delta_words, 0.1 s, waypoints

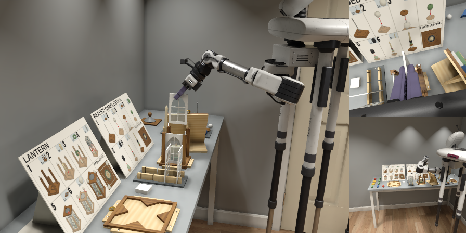R 21 367 1565, -62 77 14, 22 0 98, 2. Base. Camera 672, 1 28 96, 100 -3 0

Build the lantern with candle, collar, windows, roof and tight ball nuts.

R right 4 down 12 away 16 close 2 B500500500
